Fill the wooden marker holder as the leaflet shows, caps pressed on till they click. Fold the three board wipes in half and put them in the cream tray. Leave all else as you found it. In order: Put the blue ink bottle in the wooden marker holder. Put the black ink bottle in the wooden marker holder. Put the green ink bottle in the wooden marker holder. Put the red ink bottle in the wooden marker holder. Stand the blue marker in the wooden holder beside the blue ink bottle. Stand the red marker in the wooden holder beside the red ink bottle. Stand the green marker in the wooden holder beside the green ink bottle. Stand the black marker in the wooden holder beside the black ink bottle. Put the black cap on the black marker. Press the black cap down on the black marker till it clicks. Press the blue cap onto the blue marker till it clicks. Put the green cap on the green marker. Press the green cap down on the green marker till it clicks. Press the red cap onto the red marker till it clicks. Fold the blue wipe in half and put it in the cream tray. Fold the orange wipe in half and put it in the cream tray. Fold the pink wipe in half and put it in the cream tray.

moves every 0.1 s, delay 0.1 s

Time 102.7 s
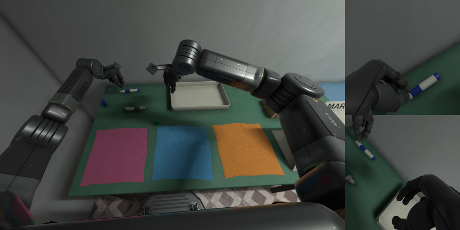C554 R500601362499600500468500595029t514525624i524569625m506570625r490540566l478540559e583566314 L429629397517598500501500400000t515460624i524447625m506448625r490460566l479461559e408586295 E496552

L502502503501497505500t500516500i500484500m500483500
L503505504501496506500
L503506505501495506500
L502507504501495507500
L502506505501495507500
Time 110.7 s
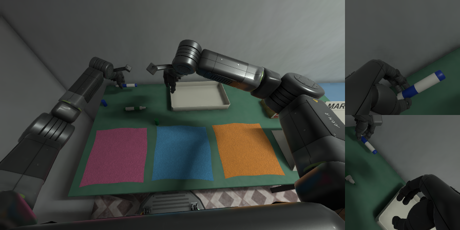C554 R500601362499600500468500595029t514525624i524569625m506570625r490540566l478540559e583566314 L428629398500600505513505401013t515468625i524440626m506439625r490457556l478458551e410586296 E496552

L484485484
L483485484499502500500
L482485484499502500500
L482486484498502500500
L482487484498502500500
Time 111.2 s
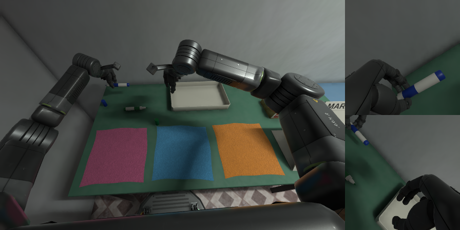C554 R500601362499600500468500595029t514525624i524569625m506570625r490540566l478540559e583566314 L419622391500600503510503401013t515468625i524440626m506439625r490457556l478458551e401586290 E496552

L482486484499502500500
L482486484499502500500
L483486484499502500500
L485487486499502500500
L486488488499502500500
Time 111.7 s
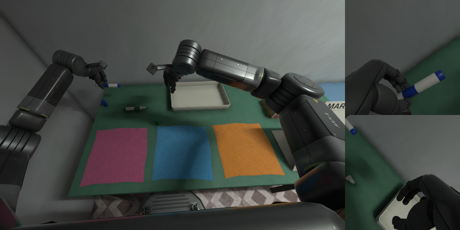C554 R500601362499600500468500595029t514525624i524569625m506570625r490540566l478540559e583566314 L410616384500600501507501400013t515468625i524440626m506439625r490457556l478458551e393584284 E496552

L490491491
L495494493e493495496
hold
L500497498
hold
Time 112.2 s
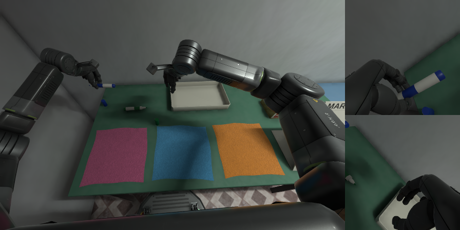C554 R500601362499600500468500595029t514525624i524569625m506570625r490540566l478540559e583566314 L407614381499600500506500400013t515468625i524440626m506439625r490457556l478458551e390582282 E496552

hold
hold
R499501499t501498500i500503500m500502500
R495504500500501500500
R489509500500502500500i500502500
R483512501500503500500t500499500
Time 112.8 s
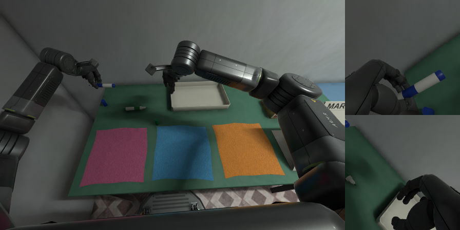C554 R498603362499600500469500595033t515523624i524571625m506571626r490540566l478540559e581567315 L407614381499600500506500400013t515468625i524440626m506439625r490457556l478458551e390582282 E496552

R478517502500504500500
R474519503500504500500
R473520502500504500500
R473520502501505500500 L501499499
R473520502501505500500
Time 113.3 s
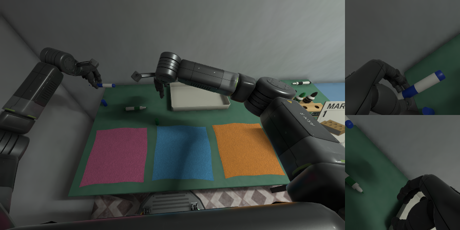C554 R485613364500600499475501597034t515523624i524571625m506572626r490540566l478540559e568572317 L407614381499600500506500400013t515468625i524440626m506439625r490457556l478458551e390582282 E496552

R473520502501505500500
R473520502500504500500e469506499
R474520503500504500500
R474519503501504501500
R473520502501505501500
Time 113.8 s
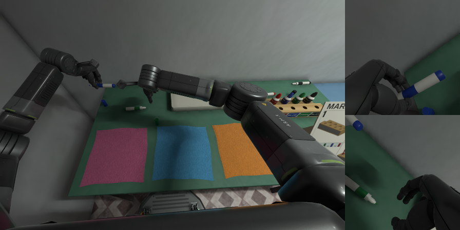C554 R472623366500600500483500599034t515523624i524571625m506572626r490540566l478540559e552576316 L407614381499600500506500400013t515468625i524440626m506439625r490457556l478458551e390582282 E496552

R473520502501505500500e465499496
R473520502500504500500e463495496
R476517503501504500500
R480515502500503500500
R486511501500503500500
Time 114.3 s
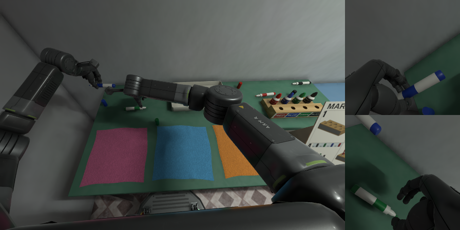C554 R459633367500600500490500599034t515523624i524571625m506572626r490540566l478540559e536576313 L407614381500600500506500400013t515468625i524440626m506439625r490457556l478458551e390582282 E496552

R491506500
hold
hold
R501499499
hold
hold
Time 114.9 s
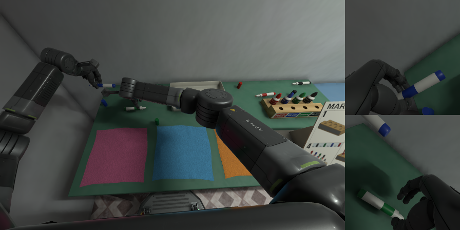C554 R457635368500600499491501600034t515523624i524571625m506572626r490540566l478540559e532577312 L408614381500600500506500400013t515468625i524440626m506439625r490457556l478458551e390582282 E496552

R501500499
R501501499
R501503499501500500500
R501505499
R502507499
R502508499
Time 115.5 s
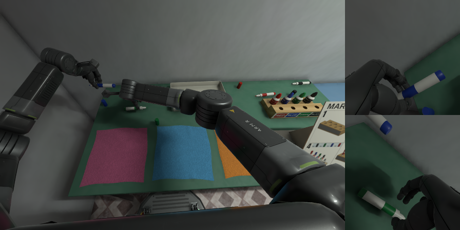C554 R457637368500600500491500600034t515523624i524571625m506572626r490540566l478540559e532578311 L408614381500600500506500400013t515468625i524440626m506439625r490457556l478458551e390582282 E496552

R502508499501500501500
R502508499
R502508499
R502507499
R501505499
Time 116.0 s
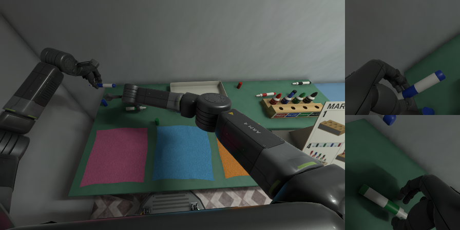C554 R457641368500600501491499600034t515523624i524571625m506572626r490540566l478540559e532580310 L408614381500600500506500400013t515468625i524440626m506439625r490457556l478458551e390582282 E496552

R501502499
hold
R501499499
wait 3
R501499499
R501500499
hold
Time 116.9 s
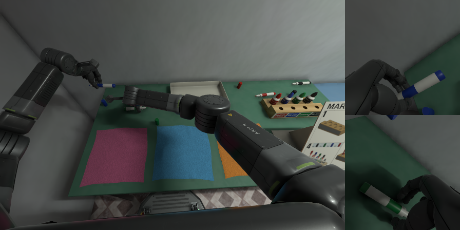C554 R457643368500600501491499600034t515523624i524571625m506572626r490540566l478540559e532581310 L408614381500600500506500400013t515468625i524440626m506439625r490457556l478458551e390582282 E496552

R501500499
R501500499
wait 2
Rt500505500i500496500m500495500
Lt502484495m500505498
Ri500496500m500494500
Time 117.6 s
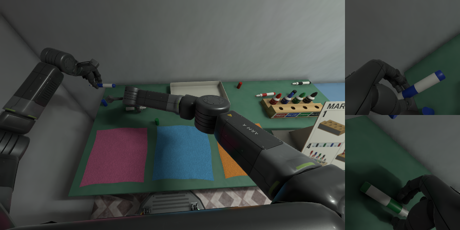C554 R457643368500600501491499600029t515524625i524569625m506568626r490540566l478540559e531581310 L407614381500600500506500400013t515468625i524440626m506439625r490457556l478458551e390582282 E496552

Rt500506500i500496500m500494500
Rt500505500i500496500m500494500
Rt500506500i500496500m500494500
Rt500507499i500495500m500494499
Rt500508499i500495500m500494499
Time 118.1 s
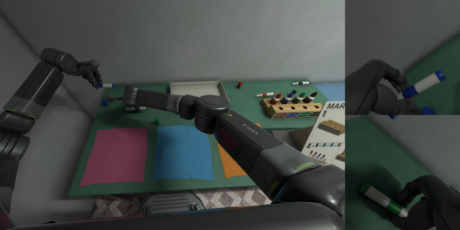C554 R457643368499600501491499600019t515527625i524563625m506560626r490540566l478540559e531581310 L407614381500600500506500400013t514468625i524440626m506439625r490457556l478458551e390582283 E496552

Rt500506499i500495500m500495500
Rt500503499i500495500m500501500
Ri500495500m500501499
R502499500t501508498i499499499m500497498
Rt501514497i499497498m500493498r500501498l501500498
